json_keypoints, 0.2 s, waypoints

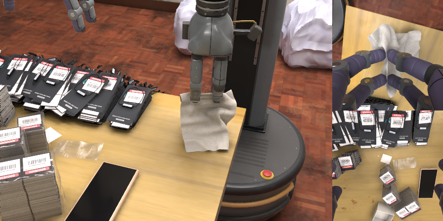R 693 -300 262, 0 0 -100, 0 100 0, 151, tips 22 -87 176, 22 87 176, -22 87 176, -22 -87 176. L 609 2 93, 0 0 -100, 98 22 0, 0, tips 22 6 175, 22 -12 175, -22 -10 176, -22 8 176. Camera 1292 136 547, -77 -25 -58, -31 95 0
{"right": {"points": [692.6, -299.5, 381.6, 692.7, -385.2, 261.7, 692.7, -213.9, 261.6], "thumb": [22.1, -87.4, 176.0], "index": [22.1, 87.2, 176.1], "middle": [-22.1, 87.2, 176.1], "ring": [-22.1, -87.2, 176.1]}, "left": {"points": [608.5, 1.7, 213.4, 618.3, 4.5, 93.4, 598.8, 0.0, 93.3], "thumb": [22.4, 5.8, 175.5], "index": [22.1, -12.2, 175.5], "middle": [-22.1, -9.5, 176.1], "ring": [-22.1, 7.8, 176.2]}}

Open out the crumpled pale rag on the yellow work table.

{"right": {"points": [693.6, -300.0, 380.5, 693.5, -385.7, 260.5, 693.5, -214.4, 260.5]}, "left": {"points": [644.0, -6.6, 251.6, 653.3, -4.6, 131.6, 633.5, -7.7, 131.7], "thumb": [22.4, -25.3, 155.0], "index": [22.1, 32.6, 145.8], "middle": [-22.1, 35.2, 144.6], "ring": [-22.1, -38.4, 143.2]}}
